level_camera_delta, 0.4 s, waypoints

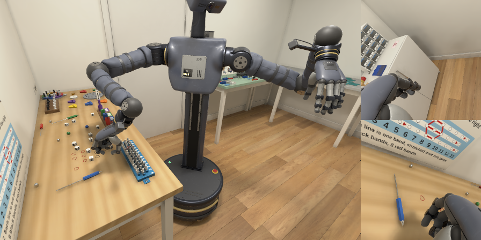R -271 451 548, -1 100 -5, -100 -1 -3, 12, tips 17 28 106, 17 66 107, 6 43 74, -10 40 66, -21 39 60. L 448 210 547, 0 100 0, 25 0 97, 96, tips 15 12 123, 21 -106 124, 4 -106 125, -13 -107 122, -28 -104 102. Base. Camera 530, 1 47 89, 100 -3 0

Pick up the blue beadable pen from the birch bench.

R466509479495551501499t500500500i500500500m500500500r500500499l501500499 L500500500 B500500500
